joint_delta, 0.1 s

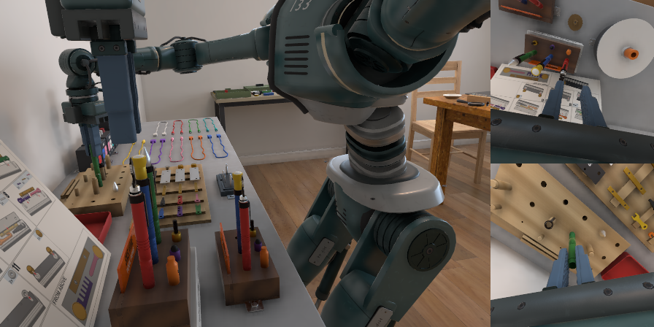R joints 82 34 -83 73 -97 92 166, 561 -215 128, 0 -1 -100, -80 60 -1, 12. L joints 126 75 -106 112 -74 103 -142, 378 358 291, 2 -2 -100, 0 100 -2, 27. Torso joints 392. Base. Camera 321 699 354, -14 -94 -30, -99 16 -5

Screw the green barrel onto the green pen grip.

R496498499496500496500488 L499498500498500500500500 B500500500
